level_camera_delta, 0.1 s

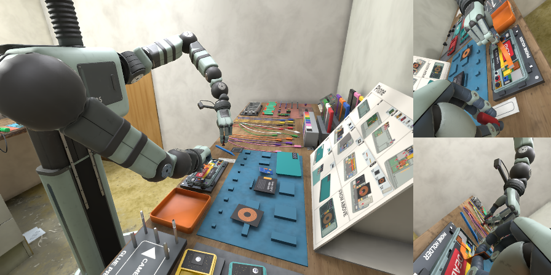R -32 340 587, 19 87 46, 33 -49 81, 0, tips 15 32 90, 17 43 91, 6 37 55, -8 34 50. L 46 314 736, 1 100 -1, -13 2 99, 4, tips 12 -29 104, 21 -46 105, 5 -46 105, -9 -36 47. Base. Camera 381, -2 38 93, 100 6 0

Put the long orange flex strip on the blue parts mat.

R502494504496500502500t501505497i500496497m500500499r500500499 L500500500500500500496t502488496i498509496m500504498r500500501 B500500500
